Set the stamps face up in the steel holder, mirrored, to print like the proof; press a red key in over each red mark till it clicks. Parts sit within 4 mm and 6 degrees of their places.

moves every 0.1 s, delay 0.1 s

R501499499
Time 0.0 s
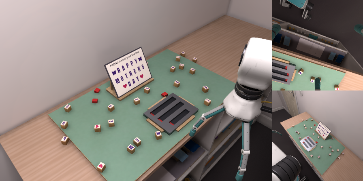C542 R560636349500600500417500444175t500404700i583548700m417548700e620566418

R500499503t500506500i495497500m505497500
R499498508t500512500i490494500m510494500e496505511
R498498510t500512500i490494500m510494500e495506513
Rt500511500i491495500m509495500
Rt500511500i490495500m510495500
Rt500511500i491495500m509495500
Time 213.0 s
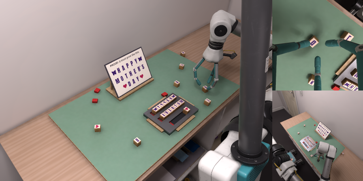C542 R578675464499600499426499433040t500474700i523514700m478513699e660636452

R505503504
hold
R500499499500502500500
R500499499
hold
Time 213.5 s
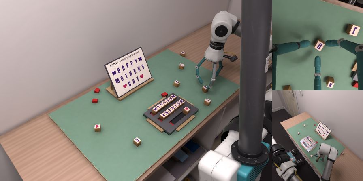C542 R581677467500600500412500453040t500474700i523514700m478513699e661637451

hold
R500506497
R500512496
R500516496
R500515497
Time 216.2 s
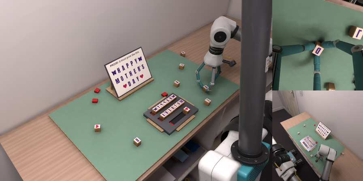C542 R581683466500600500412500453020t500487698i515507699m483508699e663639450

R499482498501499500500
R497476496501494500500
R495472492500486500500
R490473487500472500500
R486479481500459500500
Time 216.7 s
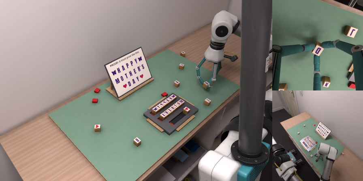C542 R580675465500600500416500446020t500487698i515507699m483508699e661637451

R482487477500449500500i487495496m514496496
R480493474500444500500
R480496473500442500500
R479498472500441500500e486491508
R479498472500440500500e486491507
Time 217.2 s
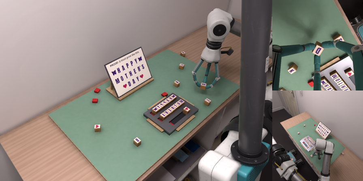C542 R573671457500600500469500405020t500487698i516507699m483508699e655633455

R479499473500440500500e485490508
R479499473500440501500e484491508
R479499473500440501500
R480498473500440501500i486496495m513495495
R480498472500440501500
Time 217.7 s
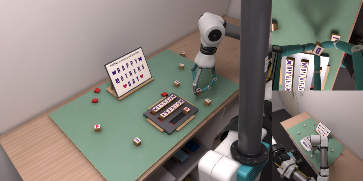C542 R565671447499600500547500412020t500487698i515507699m483508699e648629459

R480499473500440500500
R479499473500440500500e477491511
R479499473500440500500e475490510
R479499473500440501500
R479499473500440501500
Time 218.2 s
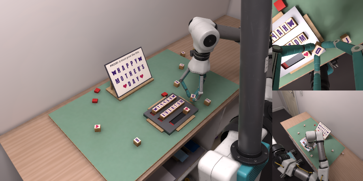C542 R557671437500600500596500473020t500487698i515508699m483508698e638624464

R479499473499441501500
R480502473500442500500e470496509
R481505474500444500500e472497508
R484508478500453500500
R488509484500465500500
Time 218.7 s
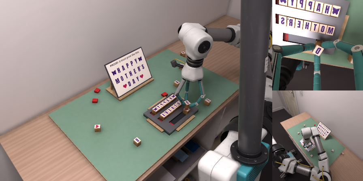C542 R549672427500600499587500549020t500487698i515508699m483508698e625621468

R493506490500479500500
R497503494
hold
hold
hold
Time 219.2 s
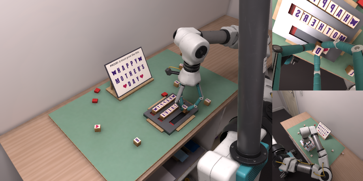C542 R546674424500600499573500569020t500487698i515508699m483508698e620621469

hold
R499504498501500500500
R499509497502499499500
R499512497t500504499i486497496m514496496
R499512498
R500511499
R501510499
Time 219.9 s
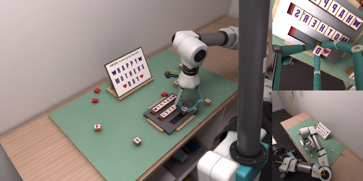C542 R546678424501600501572499569020t500487698i515508699m483508699e618622470

R501508499i486496495
R501505499m515496495
R501503500
R501501500
hold
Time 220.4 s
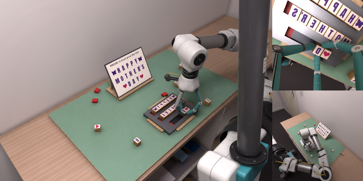C542 R547681424501600501572498569020t500487698i515508699m483508699e619624470

hold
hold
hold
Rt500502499i493498498m508498498
Rt500501500i500500501m500500501
Rt500499500i501500500m499500500
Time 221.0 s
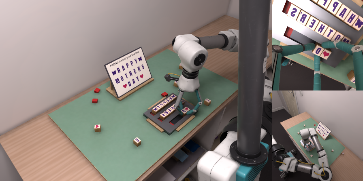C542 R547681424501600501572498569021t500487698i516508699m483509699e619624470

Rt500498500i501501500m499501500
Rt500497500i501501499m499501499
Rt500497500i502502499m498502499
Rt500492501i505503500m495504500
Rt500492501
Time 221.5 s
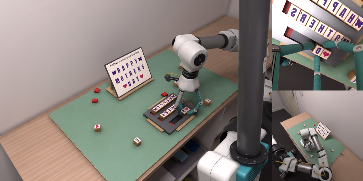C542 R547681425501600501572498569028t500483698i518510698m480510698e619624470

Rt500493501i503502501m498502501
hold
R500497499t500498501i502502501
R500493499
R500488499
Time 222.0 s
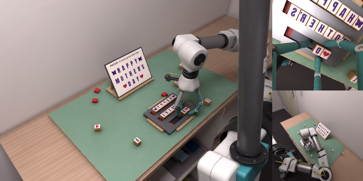C542 R547681425501600501572498569039t500474699i522513699m477513699e619624470

R500484498
R501483503500504500500
R502485510500510500500
R504488525500522500500e522500494
R506491543500535500500
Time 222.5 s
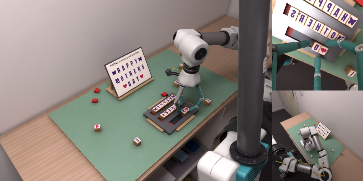C542 R547676426501600501576499565040t500474700i523514700m477513699e620623469

R509494559500547500500
R510496568500555500500
R511498573501559500500
R511498574501561500500
R512499574501561500500
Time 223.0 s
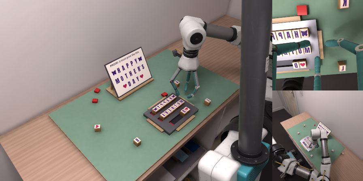C542 R550674450501600499600499506040t500474700i523514700m477513699e632626466

R512499574501561500500e517504494
R512500575501561500500
R511499574501561499500
R511498574502561499500
R511499574501561499500
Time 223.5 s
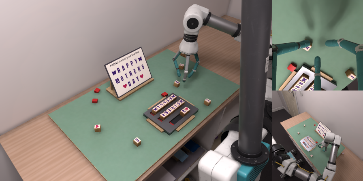C542 R555674479500600498572498431040t500474700i523514700m477513699e638628464

R512499574502560500500
R512499574502560500500
R512498574502560500500e481494507
R511498574501561499500e476493507
R511498574501561499500e470491508
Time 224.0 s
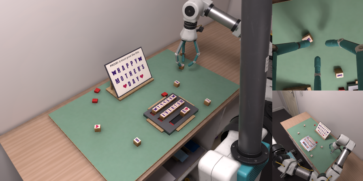C542 R559674509500600498499498400040t500474700i523514700m477513699e634628466

R511498574502561499500e462490510
R511501573502560499500
R510506571502559499500
R509512563502553499500
R507515549502542499500
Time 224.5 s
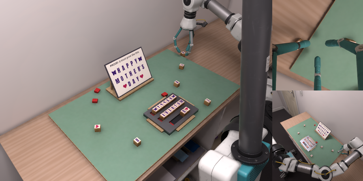C542 R564675538500600498427499432040t500474700i523514700m477513699e620624470

R505513532502528500500
R503508516502516500500
hold
hold
R500499499
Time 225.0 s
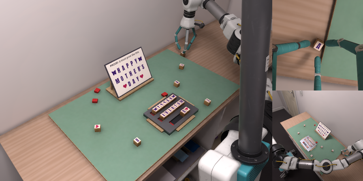C542 R565680549500600499409500459040t500474700i523514700m477513699e608624471

hold
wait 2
R501505496t500503499i497498499m503499499
R501512496t500507498i491495497m508496498
R502516496t500502500i498498500m502499500
R501515497t500498501i502501501m498501501
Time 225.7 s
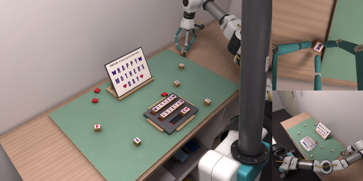C542 R565682549500600500409500459029t500479698i517510698m482511698e609625471

R500510497
hold
hold
hold
hold
Rt500505500i496498500m504497500
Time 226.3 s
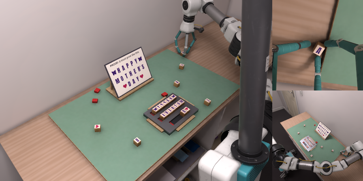C542 R565686549500600500409500459036t500476700i521512699m479513699e611627472

Rm509495500
Rt500505500i496498500m504498500
Rt500505500i496497500m504498500
Rt500503499i496498499m504498499
Rt500506498i491495497m509495497
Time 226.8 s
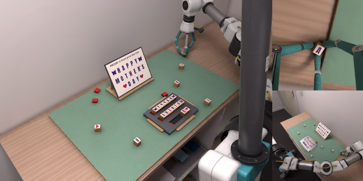C542 R565686549500600500409500459025t500483700i518509700m483509700e611627472

Rt500508497i486493495m514493495
Rt500507497m514493495
Rm514494495
Ri486494495
R500497497
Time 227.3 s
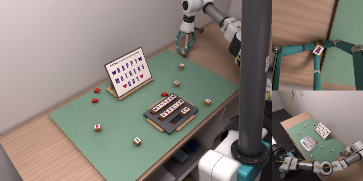C542 R565686549500600500409500459020t500487697i517508699m485507699e611627472

R500494498t500505499i486495495
R500490498
R500484498
R499476493500497500500
R498466485500490500500
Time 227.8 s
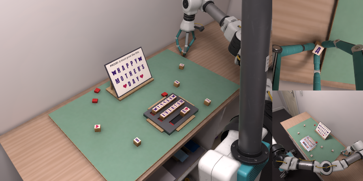C542 R566683549500600500409500459020t500486698i516507699m484507699e611626472

R495462470501479500500
R492467452501464500500
R490476436500453500500
R489487426500445500500
R488493422499441500500m515496495e540508491
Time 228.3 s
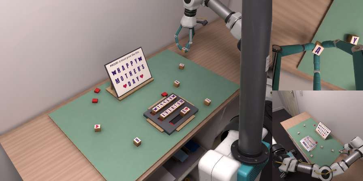C542 R563672535500600501431501428020t500486698i516507699m484507699e619623470

R487497420499439500500e533507492
R487498419499439500500
R486499419499439500500
R487499419499439500500
R487499420499438500500
